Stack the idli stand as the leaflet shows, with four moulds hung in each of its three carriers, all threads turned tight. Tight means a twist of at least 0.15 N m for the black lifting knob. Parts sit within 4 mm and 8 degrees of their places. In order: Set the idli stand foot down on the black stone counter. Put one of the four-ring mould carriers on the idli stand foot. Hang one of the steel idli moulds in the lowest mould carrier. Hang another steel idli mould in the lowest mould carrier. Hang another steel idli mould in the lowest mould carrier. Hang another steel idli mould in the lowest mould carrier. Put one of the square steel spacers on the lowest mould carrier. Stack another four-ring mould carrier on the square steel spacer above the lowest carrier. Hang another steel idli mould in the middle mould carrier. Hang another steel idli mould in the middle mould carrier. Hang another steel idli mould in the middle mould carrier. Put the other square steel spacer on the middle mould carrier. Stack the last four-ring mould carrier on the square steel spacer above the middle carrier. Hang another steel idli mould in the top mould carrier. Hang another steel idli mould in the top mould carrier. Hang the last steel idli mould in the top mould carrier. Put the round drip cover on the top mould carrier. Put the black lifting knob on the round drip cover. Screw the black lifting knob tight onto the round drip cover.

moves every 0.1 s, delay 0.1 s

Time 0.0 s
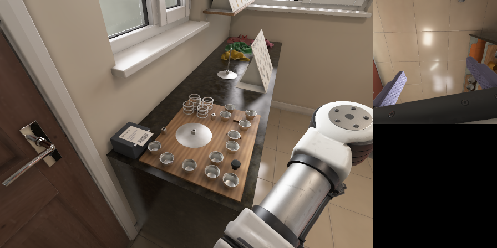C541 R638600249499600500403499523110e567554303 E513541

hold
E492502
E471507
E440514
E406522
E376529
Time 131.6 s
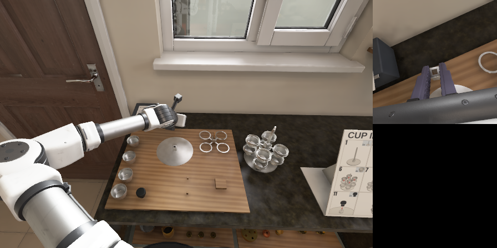C543 R494637398520571568596500471017e421573295 E485543

R554478476500519500500
R554478475500520500500e510478508
R553479475500520500500e513477510
R553478475500520500500
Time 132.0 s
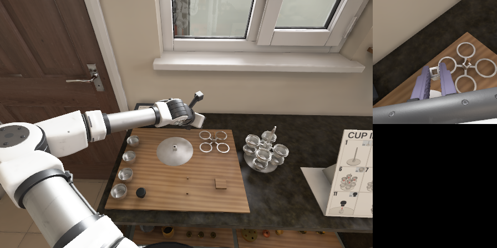C543 R516628388537571560585500447017e425565298 E485543

R553478475500519500500
R553478475500519500500
R553478474499519500500
R552478474499520500500
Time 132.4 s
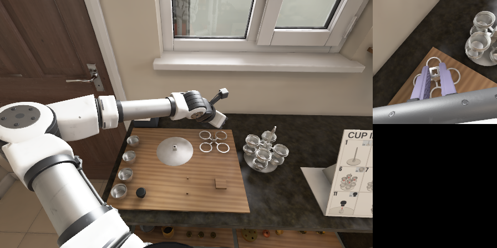C543 R537619378552571548567501426017e431558303 E485543

R552478474500520499500
R551479475500519499500
R549480476500518500500
R542482479500515500500
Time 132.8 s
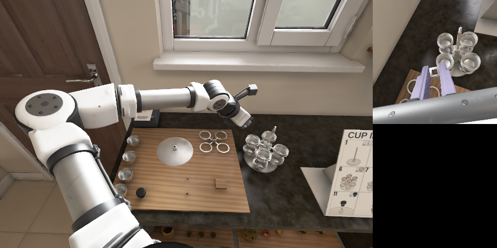C543 R558610367563571532545500411017e439556310 E485543

R533485482500512500500
R522490488500509500500
R514494493500506500500
R507497497
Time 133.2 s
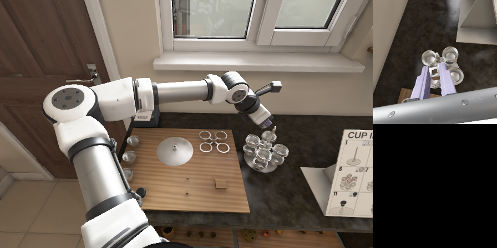C543 R570604361567571521529500404017e446557316 E485543

hold
hold
hold
R502500501
R506500502
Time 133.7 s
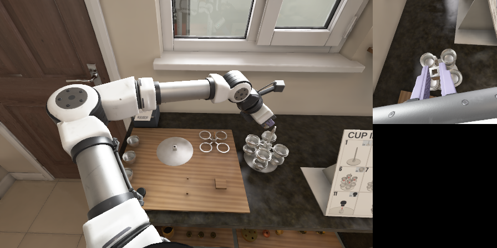C543 R572604360567571520528500404017e448558317 E485543

R512500503
R516501504
R518501505
R518501506
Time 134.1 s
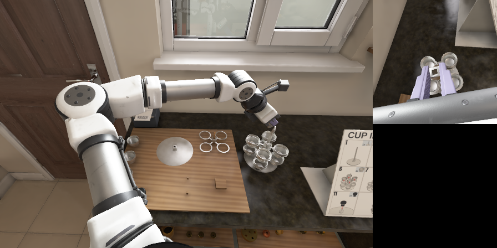C543 R576604361567571520528500404017e451557320 E485543

R515502505
R511503504
R506505502
R503506500500500499500
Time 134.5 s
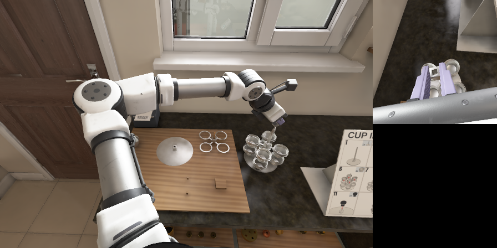C543 R582605363567571520528500404017e457557323 E485543

R501507500
R500508500
R500507500
R500505500
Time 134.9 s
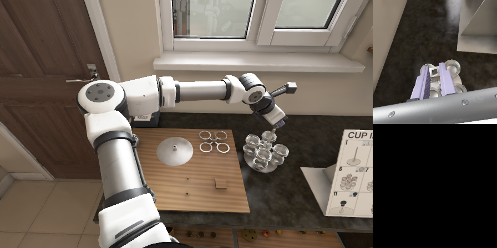C543 R583608363568571520528500404017e458559323 E485543

hold
hold
hold
R500503500
R500506500
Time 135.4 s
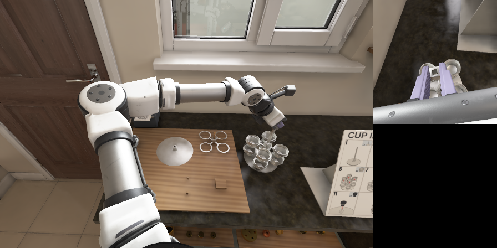C543 R583609363568571520528500404017e458559323 E485543

R500513500
R500518500
R499524500
R499526500
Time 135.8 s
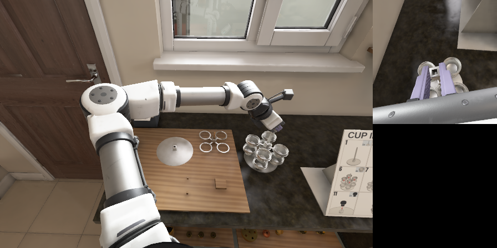C543 R583614364568571520528500404017e458561324 E485543

R500527500
R500525500
R500520500
R499515500
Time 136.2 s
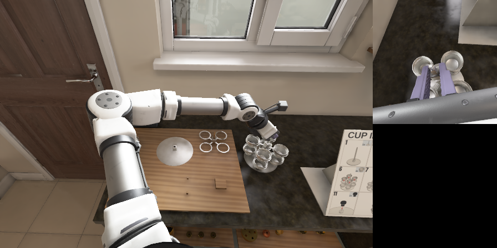C543 R583625363568571520528500404017e458566325 E485543

R500508500
R500504500500500501515
R500502500
R500502500
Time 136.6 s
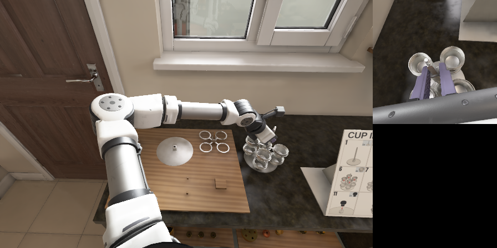C543 R583629363568571520528500404017e459568326 E485543

hold
hold
hold
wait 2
R496497499
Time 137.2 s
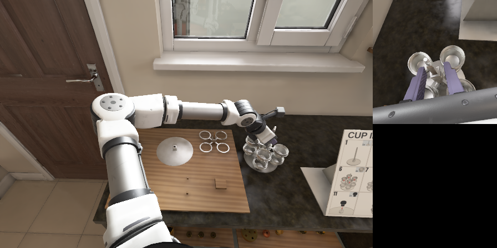C543 R583629363567571520528500404032e459568326 E485543

R492492497
R484485496
R478482496500501500500
R471488502500503500500
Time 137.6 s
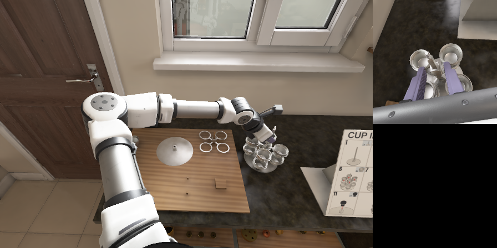C543 R578625362567571520528500404032e456566324 E485543

R466498509500505500500
R461509518500507500500
R457516523500509500500
R456520525499511500500
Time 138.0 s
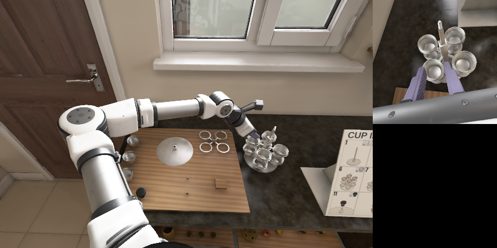C543 R564625367569571515521501402032e445571318 E485543

R456520526499511500500
R456520526500510500500
R456520525501510500500
R461522522500509500500
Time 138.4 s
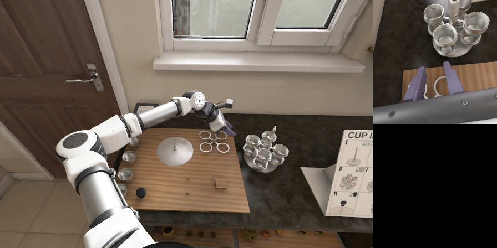C543 R546633377571571504506500400032e439587314 E485543

R468524518500508500500
R481521512
R492516505
R498509501
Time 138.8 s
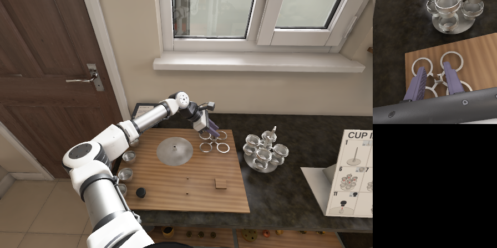C543 R535642384571570498497500400032e439595313 E485543

hold
hold
hold
R500504500500501500500
R501508500
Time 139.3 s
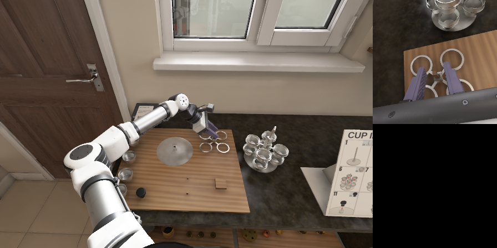C543 R535644384571571498497500400032e439596313 E485543

R501514500
R500517500
R500517500
R500514501
